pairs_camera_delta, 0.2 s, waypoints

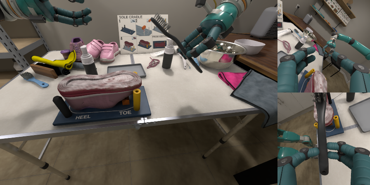R 132 -105 312, -66 71 26, -4 -38 92, 15, tips 0 -18 129, 12 13 130, -12 15 130. L -162 -244 307, 99 -7 14, 14 1 -99, 40, tips 0 29 145, 12 -28 147, -12 -28 147. Base. Head -6 41. Camera 294, 0 -75 -66

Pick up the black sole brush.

R: position x=-54 y=-11 z=+2 rotation rx=-6.5 ry=-3.8 rz=+11.9 grip=-14 thumb thumb_x=+0 thumb_y=+9 thumb_z=-4 index index_x=+0 index_y=-7 index_z=-3 middle middle_x=+0 middle_y=-8 middle_z=-3 | L: position x=+0 y=+0 z=+0 grip=+1 thumb thumb_x=+0 thumb_y=+0 thumb_z=+0 index index_x=+0 index_y=+0 index_z=+0 middle middle_x=+0 middle_y=+0 middle_z=+0
